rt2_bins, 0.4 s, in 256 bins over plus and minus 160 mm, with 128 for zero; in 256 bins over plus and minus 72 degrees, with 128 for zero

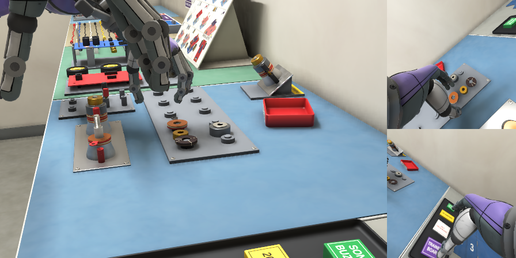R 450 -316 210, 0 0 -100, 100 0 0, 96, tips 15 -12 123, 21 106 124, 4 106 125, -13 107 122. L 568 87 75, -1 -3 -100, -98 20 1, 53, tips 15 -12 124, 24 -80 125, 7 -80 125, -10 -41 66. Base. Camera 457 -708 302, 20 92 -34, 97 -22 -4

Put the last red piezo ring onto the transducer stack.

0 128 128 128 128 128 128 0 128 128 128 128 128 128 128 128 128 128 128 128 148 138 111 130 128 144 132 128 127 128 128 130 128 128 129 128 128 128 128 128 128 128
